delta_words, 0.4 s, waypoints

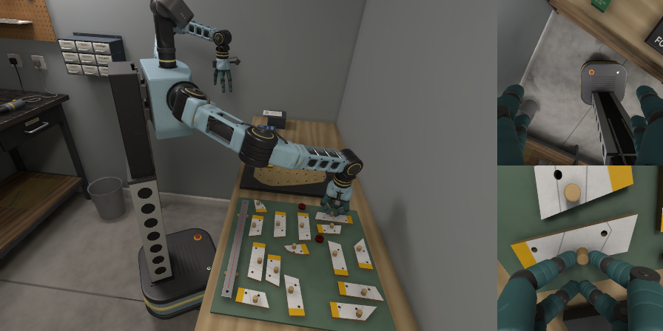R 343 641 736, 5 99 13, -93 0 36, 9, tips 19 -10 131, 19 15 131, -19 5 131, -19 -8 130. L -112 385 1346, 0 100 0, 40 0 -91, 112, tips 19 66 131, 19 -66 131, -19 -66 131, -19 66 131. Base. Camera 678, 3 54 84, 100 -5 0

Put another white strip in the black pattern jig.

R left 4 up 53 away 3 ccw 1 close 9t500503499i500495498m500495498r500505498 L right 0 B500500500
